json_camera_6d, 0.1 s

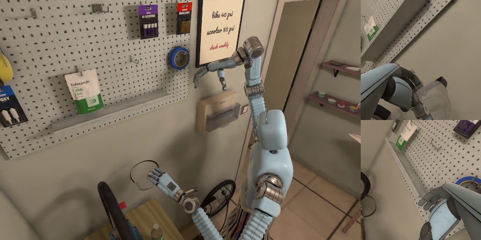R 140 -159 959, 0 82 57, -97 -14 20, 108, tips 16 23 126, 25 155 127, 7 155 127, -11 156 122, -28 156 103. L -126 317 1099, -51 29 81, 60 80 9, 43, tips 17 -58 128, 25 -118 127, 7 -116 127, -11 -115 123, -28 -128 106. Camera 1327, 0 -82 -57
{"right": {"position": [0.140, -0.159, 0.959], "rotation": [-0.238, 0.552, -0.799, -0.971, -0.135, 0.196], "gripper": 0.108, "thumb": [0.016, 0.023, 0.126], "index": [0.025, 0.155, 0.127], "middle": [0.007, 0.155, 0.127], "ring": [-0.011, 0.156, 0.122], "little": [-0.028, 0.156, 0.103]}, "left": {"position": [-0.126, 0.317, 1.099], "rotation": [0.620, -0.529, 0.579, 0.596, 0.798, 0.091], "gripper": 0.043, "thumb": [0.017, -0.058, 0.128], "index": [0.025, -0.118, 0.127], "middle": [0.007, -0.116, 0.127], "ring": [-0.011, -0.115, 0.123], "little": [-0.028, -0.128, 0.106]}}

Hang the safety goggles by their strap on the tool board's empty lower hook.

{"right": {"position": [0.140, -0.159, 0.959], "rotation": [-0.238, 0.552, -0.799, -0.971, -0.136, 0.196], "gripper": 0.108, "thumb": [0.016, 0.023, 0.126], "index": [0.025, 0.155, 0.127], "middle": [0.007, 0.155, 0.127], "ring": [-0.011, 0.156, 0.122], "little": [-0.028, 0.156, 0.103]}, "left": {"position": [-0.121, 0.275, 1.064], "rotation": [0.628, -0.534, 0.567, 0.545, 0.821, 0.170], "gripper": 0.028, "thumb": [0.016, -0.064, 0.128], "index": [0.024, -0.110, 0.126], "middle": [0.006, -0.112, 0.127], "ring": [-0.011, -0.113, 0.122], "little": [-0.028, -0.128, 0.106]}}
